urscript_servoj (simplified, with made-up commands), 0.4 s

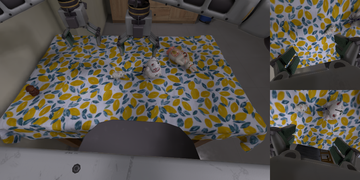R joints 98 22 -84 97 -82 98 -104, 507 18 249, 0 0 -100, 0 -100 0, 112. L joints 95 54 -84 99 -83 98 -128, 575 256 234, -1 -5 -100, 10 -99 5, 112. Torso joints 247. Camera 99 6 573, 57 3 -82, 6 -100 0
right: servoj([1.7123, 0.3825, -1.4718, 1.6895, -1.4237, 1.7055, -1.8179])
right: rq_move(0)
left: servoj([1.6632, 0.9437, -1.4661, 1.7241, -1.4535, 1.7068, -2.2414])
left: rq_move(0)
set_torso([0.247])

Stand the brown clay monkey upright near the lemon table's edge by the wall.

left: servoj([1.5526, 0.9549, -1.3574, 1.7265, -1.4801, 1.7177, -2.1559])
